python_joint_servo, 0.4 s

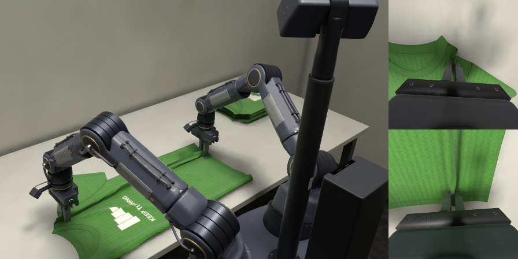R joints 6 57 -6 68 -19 52 -89, 597 -280 14, 1 0 -100, 100 2 1, 8. L joints 9 56 -10 68 -14 52 -94, 586 330 14, 1 0 -100, 100 2 1, 7. Torso joints 514. Base. Camera -462 745 961, 64 -59 -49, -66 -75 4
right.servo_j([0.101, 1.002, -0.102, 1.187, -0.324, 0.916, -1.548])
right.gripper.move(0.008)
left.servo_j([0.151, 0.974, -0.171, 1.189, -0.252, 0.907, -1.647])
left.gripper.move(0.007)
torso.move(0.514)
base.move(0.000, 0.000, 0.000)

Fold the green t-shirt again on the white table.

right.servo_j([0.100, 0.997, -0.105, 1.207, -0.326, 0.906, -1.543])
left.servo_j([0.150, 0.975, -0.174, 1.200, -0.254, 0.906, -1.644])
left.gripper.move(0.008)
